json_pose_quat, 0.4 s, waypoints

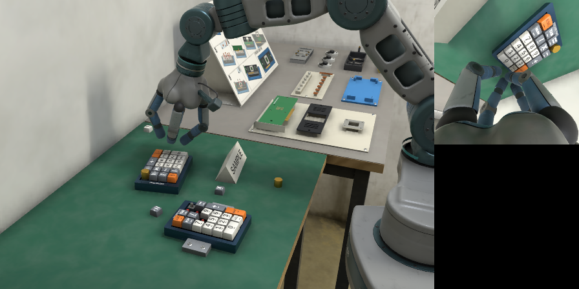R 507 -302 67, 25 -9 -96, 96 -6 26, 33, tips 0 -27 158, 8 0 159, 0 25 158, -9 0 158. Base. Camera 405 638 530, 0 -89 -46, -100 -1 1
{"arm": {"position": [0.507, -0.302, 0.067], "rotation": [0.120, 0.725, 0.676, 0.062], "gripper": 0.033, "thumb": [0.000, -0.027, 0.158], "index": [0.008, 0.000, 0.159], "middle": [0.000, 0.025, 0.158], "ring": [-0.009, 0.000, 0.158]}, "base": [0.000, 0.000, 0.000]}

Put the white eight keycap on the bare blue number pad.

{"arm": {"position": [0.550, -0.408, 0.068], "rotation": [0.173, 0.868, 0.434, 0.165], "gripper": 0.021, "thumb": [0.000, -0.022, 0.157], "index": [0.006, 0.000, 0.157], "middle": [0.000, 0.019, 0.158], "ring": [-0.005, 0.000, 0.158]}}
